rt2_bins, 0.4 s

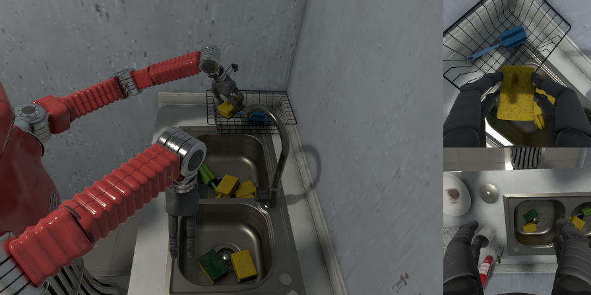R 513 -101 1131, 0 0 -100, 0 100 0, 126, tips 18 -74 147, 18 74 147, -18 74 147, -18 -74 147. L 673 514 1022, 41 16 -90, 64 -75 16, 38, tips 18 28 147, 18 -27 147, -18 -29 148, -18 28 148. Camera 549 -532 1796, 6 72 -69, 100 -4 5

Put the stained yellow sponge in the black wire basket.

0 128 128 128 128 128 128 0 128 128 128 128 128 128 128 128 128 128 128 128 143 175 93 126 149 127 207 128 128 128 128 128 128 128 127 128 128 129 128
